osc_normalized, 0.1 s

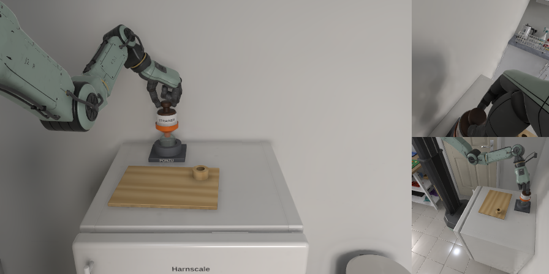R 852 -73 188, 30 9 -95, 29 -96 0, 17, tips 20 31 149, 20 81 150, 8 54 76, -13 52 68. Camera -272 -370 551, 91 14 -39, 15 -99 0

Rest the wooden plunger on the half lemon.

[-0.001, 0.000, 0.005, 0.000, 0.000, 0.000, 0.65, 0.000, 0.000, 0.000, 0.000, 0.000, 0.000, 0.000, 0.000, 0.000, 0.000, 0.000, 0.000]
